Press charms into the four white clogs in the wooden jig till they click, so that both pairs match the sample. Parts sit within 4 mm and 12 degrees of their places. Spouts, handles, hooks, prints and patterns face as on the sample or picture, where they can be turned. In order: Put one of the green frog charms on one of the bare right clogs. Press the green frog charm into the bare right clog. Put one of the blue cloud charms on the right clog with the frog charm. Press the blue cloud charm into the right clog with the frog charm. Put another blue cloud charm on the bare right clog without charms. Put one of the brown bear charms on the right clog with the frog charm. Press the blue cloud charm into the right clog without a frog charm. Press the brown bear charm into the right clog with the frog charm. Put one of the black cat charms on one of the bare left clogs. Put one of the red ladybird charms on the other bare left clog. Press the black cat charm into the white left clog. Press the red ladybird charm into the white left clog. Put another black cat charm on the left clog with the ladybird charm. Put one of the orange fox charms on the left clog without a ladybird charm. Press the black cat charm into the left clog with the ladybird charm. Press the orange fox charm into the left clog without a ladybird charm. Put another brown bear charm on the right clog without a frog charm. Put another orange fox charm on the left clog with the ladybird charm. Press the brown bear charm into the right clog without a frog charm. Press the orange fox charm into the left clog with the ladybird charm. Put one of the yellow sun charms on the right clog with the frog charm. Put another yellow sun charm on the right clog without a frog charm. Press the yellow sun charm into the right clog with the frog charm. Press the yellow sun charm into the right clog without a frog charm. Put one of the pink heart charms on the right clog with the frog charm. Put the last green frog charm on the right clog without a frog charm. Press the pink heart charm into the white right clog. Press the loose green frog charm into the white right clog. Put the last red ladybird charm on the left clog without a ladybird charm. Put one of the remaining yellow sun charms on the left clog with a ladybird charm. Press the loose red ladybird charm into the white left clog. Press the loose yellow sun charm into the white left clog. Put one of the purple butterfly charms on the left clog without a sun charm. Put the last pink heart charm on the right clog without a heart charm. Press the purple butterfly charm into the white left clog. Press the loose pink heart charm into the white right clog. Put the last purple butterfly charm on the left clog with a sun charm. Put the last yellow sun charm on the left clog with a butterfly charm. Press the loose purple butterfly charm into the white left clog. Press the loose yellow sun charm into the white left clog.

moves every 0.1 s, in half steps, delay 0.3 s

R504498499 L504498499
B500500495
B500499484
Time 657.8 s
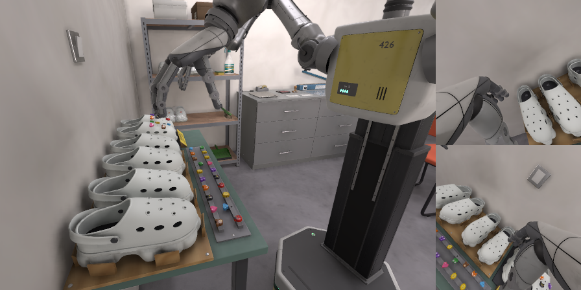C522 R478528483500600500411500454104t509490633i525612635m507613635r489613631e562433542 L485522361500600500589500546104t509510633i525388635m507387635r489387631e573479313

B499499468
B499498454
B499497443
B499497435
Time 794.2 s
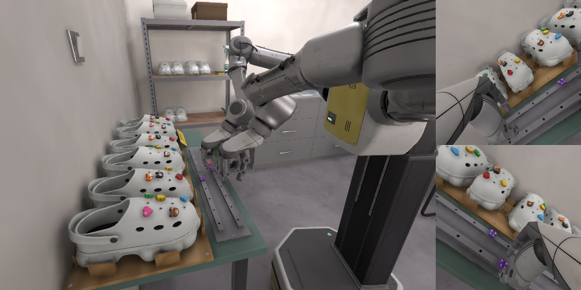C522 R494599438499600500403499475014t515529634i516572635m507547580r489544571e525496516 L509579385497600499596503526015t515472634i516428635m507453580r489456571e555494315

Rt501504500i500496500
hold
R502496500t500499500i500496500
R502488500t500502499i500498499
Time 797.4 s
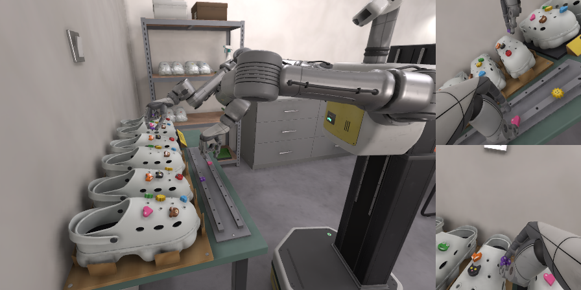C522 R429570474485587453405473481006t516536634i517567635m507548568r489546561e534506544 L491594453497600499596503526015t515472634i516428635m507453580r489456571e524510380

R505498495 L503496494
R505496495
hold
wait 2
L500510498500498500500
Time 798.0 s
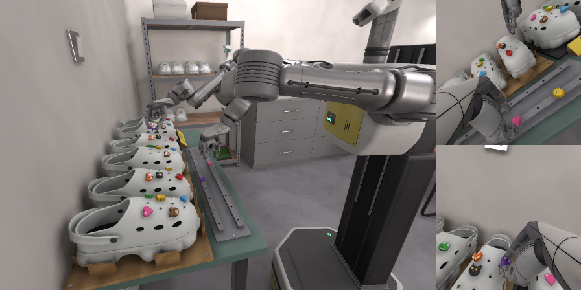C522 R429569474485587453405473481006t516536634i517567635m507548568r489546561e534506544 L491594452497600499596503526015t515472634i516428635m507453580r489456571e524510379

R503498496 L500520498500496500500
L502524498500496500500
L502524498t501498500i500501500
L502518498502498500500t501495500i500504500
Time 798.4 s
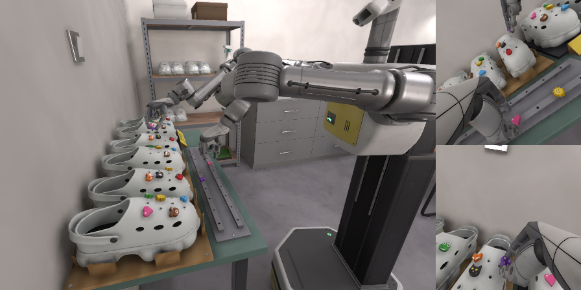C522 R429569473485587453405473481006t516536634i517567635m507548568r489546561e534506544 L491596452498600499596503528015t515472634i516428635m507453580r489456571e524511380

L503510496t501495500
Lt501495500i500504500
Lt501496500i500504500
Lt501496500i500504500
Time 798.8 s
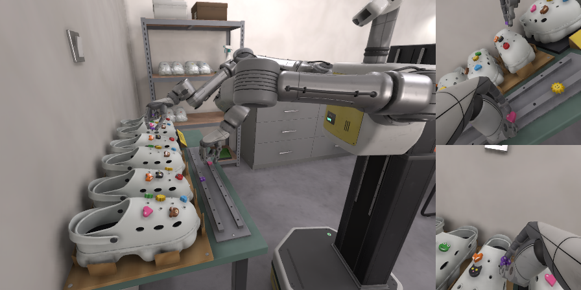C522 R429570473485587453405473481006t516536634i517567635m507548568r489546561e534506544 L491601452498600500596502529009t516467634i517431635m507453580r489456571e524514381

Lt500497499i500503499
L502488498t500493498i501507498m499500498r500500498
L500474498t501489496i502511496m500500496r500500497
L497452495502500502500t501489497r500500497
